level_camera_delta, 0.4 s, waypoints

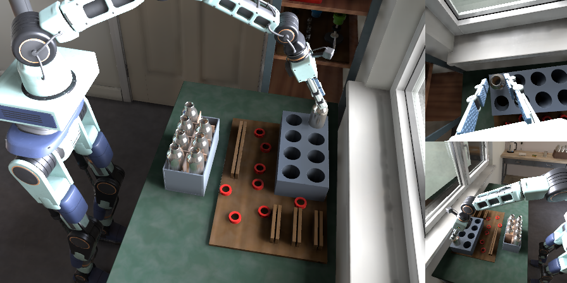R 348 901 992, 50 87 -2, -4 0 -100, 45. Base. Camera 1101, 1 75 66, 100 -1 0

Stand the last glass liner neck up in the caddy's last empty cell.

R500513500500500500500 B500500500
